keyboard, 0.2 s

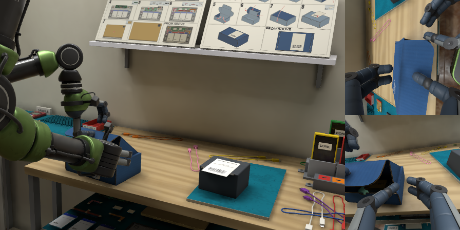R -137 383 1026, 33 35 88, 93 5 -37, 16, tips 0 -15 144, 12 17 146, -12 18 146. L -211 328 1102, 47 79 39, -41 59 -70, 36, tips 0 27 130, 12 -26 130, -12 -26 130. Base. Camera 1308, 1 24 97, 100 -5 0

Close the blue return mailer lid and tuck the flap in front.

R> d15 s4 k5 e1 j2 L> x1
